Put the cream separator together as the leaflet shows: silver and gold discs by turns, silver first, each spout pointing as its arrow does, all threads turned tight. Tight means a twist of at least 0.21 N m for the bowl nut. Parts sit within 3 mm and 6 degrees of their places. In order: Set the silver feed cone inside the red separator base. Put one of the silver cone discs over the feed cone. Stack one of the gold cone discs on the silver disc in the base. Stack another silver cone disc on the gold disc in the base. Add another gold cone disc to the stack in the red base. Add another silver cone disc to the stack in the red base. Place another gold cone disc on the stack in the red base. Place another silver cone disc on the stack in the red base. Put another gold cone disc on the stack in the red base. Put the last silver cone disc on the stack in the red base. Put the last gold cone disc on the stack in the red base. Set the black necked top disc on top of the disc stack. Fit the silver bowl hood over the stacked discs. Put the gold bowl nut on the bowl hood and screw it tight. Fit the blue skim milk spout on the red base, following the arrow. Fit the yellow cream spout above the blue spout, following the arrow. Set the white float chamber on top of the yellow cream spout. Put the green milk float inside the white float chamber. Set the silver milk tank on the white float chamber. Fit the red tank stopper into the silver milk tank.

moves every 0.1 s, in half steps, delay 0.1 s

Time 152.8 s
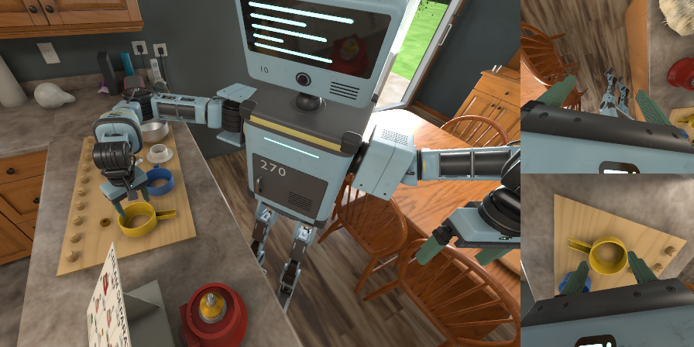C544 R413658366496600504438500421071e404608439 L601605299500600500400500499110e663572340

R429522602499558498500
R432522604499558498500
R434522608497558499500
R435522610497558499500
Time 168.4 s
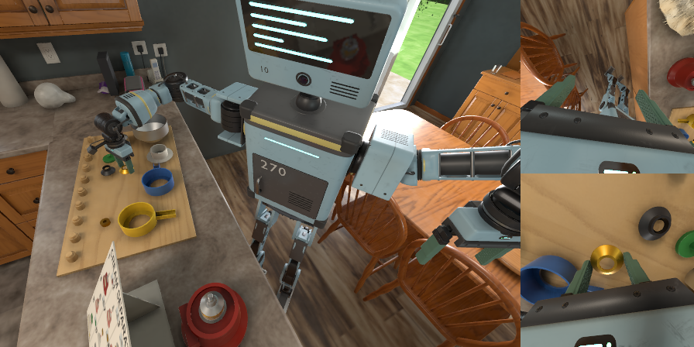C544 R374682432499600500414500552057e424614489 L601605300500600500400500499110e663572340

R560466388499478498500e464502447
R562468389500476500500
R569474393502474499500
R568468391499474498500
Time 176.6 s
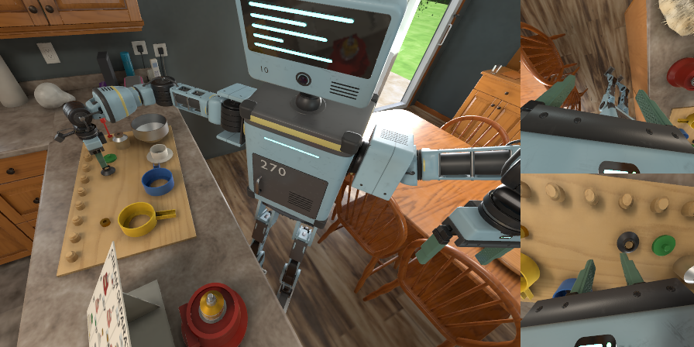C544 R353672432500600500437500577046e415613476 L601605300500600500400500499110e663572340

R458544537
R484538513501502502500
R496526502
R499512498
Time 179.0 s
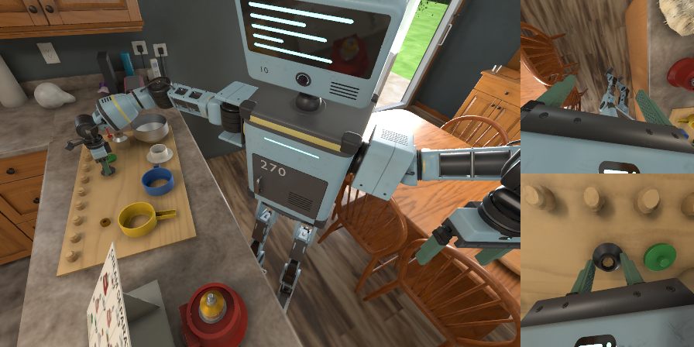C544 R348690440500600500441500580046e414614474 L601605299500600500400500499110e663572340

hold
R500500500500500500480
hold
hold
R500500500
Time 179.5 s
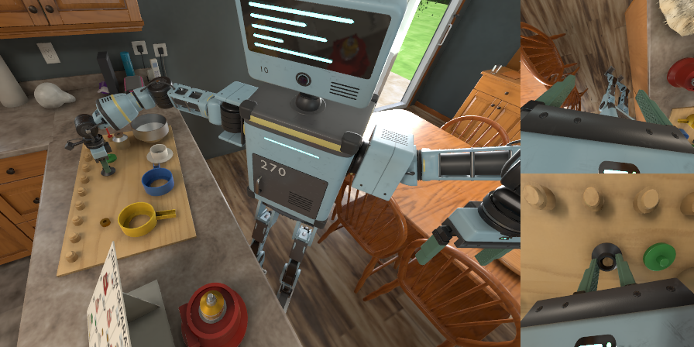C544 R348689440500600500441500580029e414614474 L601605299500600500400500499110e663572340

hold
hold
R500490500500500500496
R500470500
R506452495
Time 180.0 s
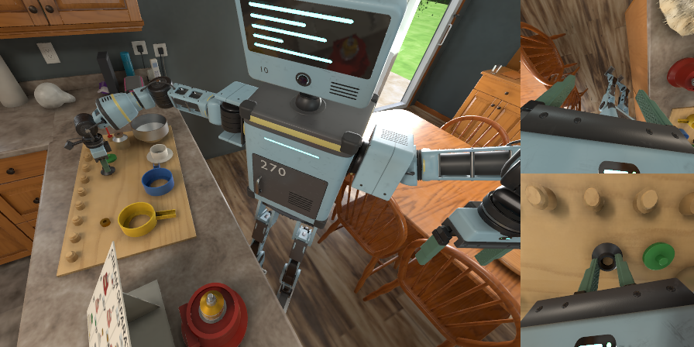C544 R348688440500600500441500580029e414614475 L601605299500600500400500499110e663572340

R516438483500498500500
R535436462500492500500e506504517
R557444435499486498500
R574456417501482497500
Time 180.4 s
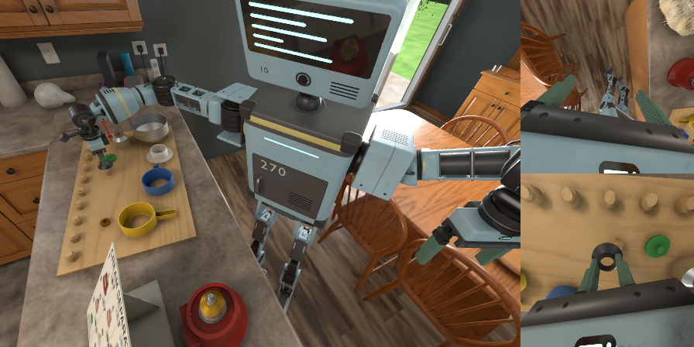C544 R353675434499600500437500578029e416614478 L601605300500600500400500499110e663572340

R584466410502480499500
R587472406500476500500
R587476406499474498500
R588478405499472498500
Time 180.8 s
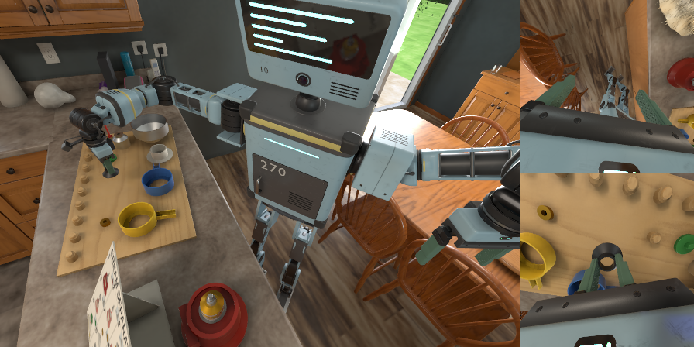C544 R371668414499600500426499567029e415613477 L601605299500600500400500499110e663572340

R588478405499470498500
R588478405499468498500
R589478407501466497500
R589478407502464499500
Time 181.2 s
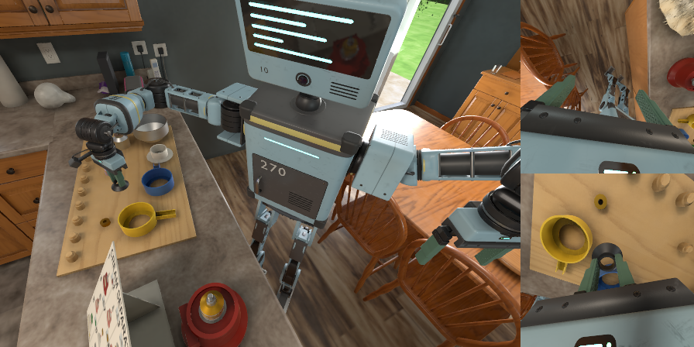C544 R390663394500600500412500548029e411612469 L601605299500600500400500499110e663572340

R589478407500464500500e477480420
R589478410499464498500
R589476410499466498500
R591480411500464500500
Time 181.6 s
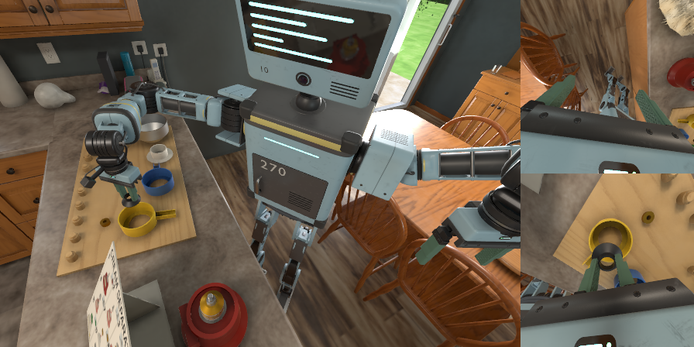C544 R408658373500600500403500522029e406608452 L601605299500600500400500499110e663572340

R590478409498464501500
R590478409500464500500e505474392
R589476410499464498500e515472389
R590476409500464500500e523476387
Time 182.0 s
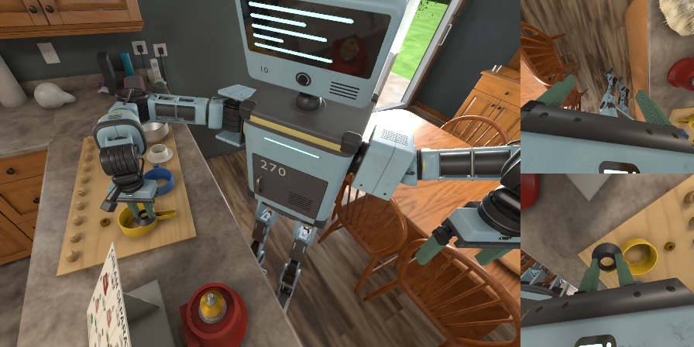C544 R428653353500600500400500495029e405604428 L601605299500600500400500499110e663572340

R591478411500466500500e532480387
R592478412500468500500e541482391
R592476412497468499500e552482395
R592476412497470499500e560482397
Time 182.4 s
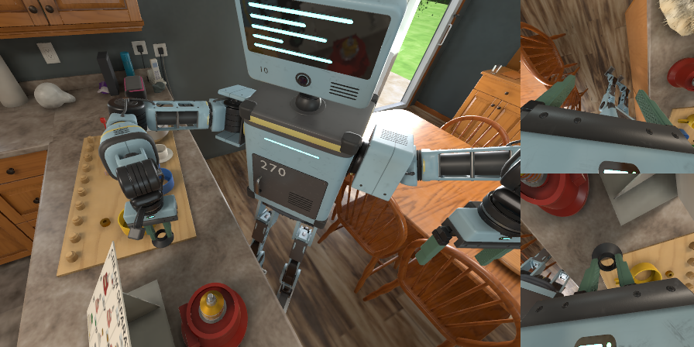C544 R447648333500600501405500470029e411599403 L601605299500600500400500499110e663572340

R590478413500472500500
R590480413500474500500
R593476410498476501500
R588482417498480501500
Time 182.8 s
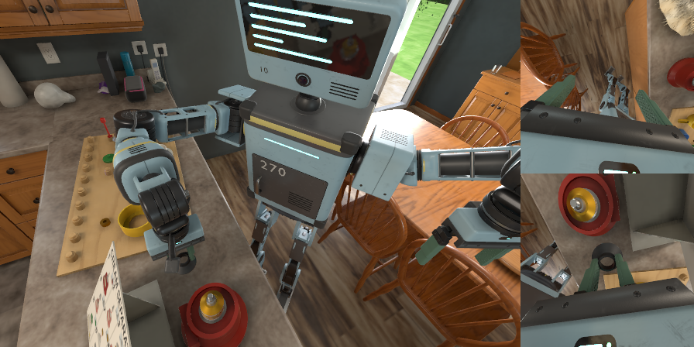C544 R466643313500600501413501451029e426596381 L601605299500600500400500499110e663572340

R578490429498484501500
R558502446497488499500
R533514467
R512518485
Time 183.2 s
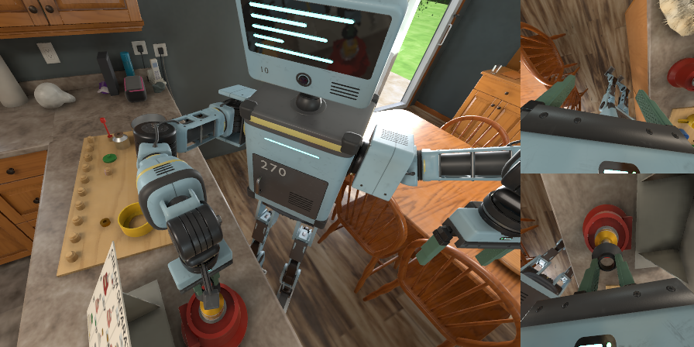C544 R482642299500600500419500441029e444595366 L601605299500600500400500499110e663572340

R502512495500498500500
R501506497
hold
hold
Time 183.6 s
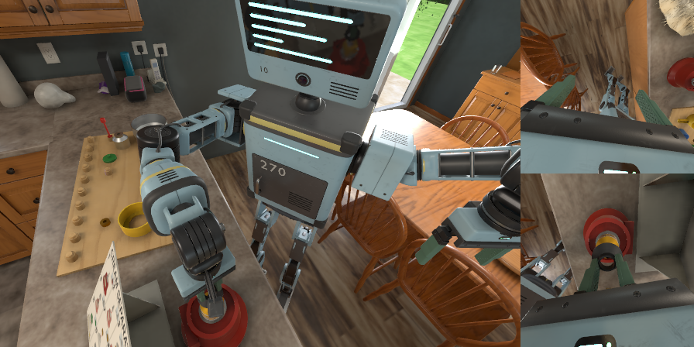C544 R482644297500600500420500440029e446596364 L601605299500600500400500499110e663572340

hold
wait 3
R497508504
R496516505
R496522502
